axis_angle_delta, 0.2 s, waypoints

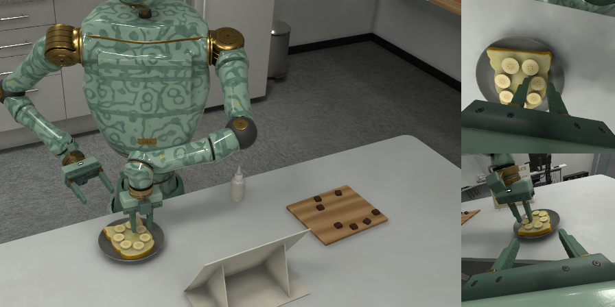R 328 -142 84, 78 55 -31, 58 -82 1, 80. L 428 -11 44, -1 -2 -100, -34 94 -1, 35. Base. Camera 1758 69 1176, -83 10 -55, 9 99 6

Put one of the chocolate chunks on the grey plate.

right position: 0.0 0.0 0.0
left position: -0.6 2.6 1.7; rotation: 0.02 0.04 1.00 0.5
base: 0.0 0.0 0.0
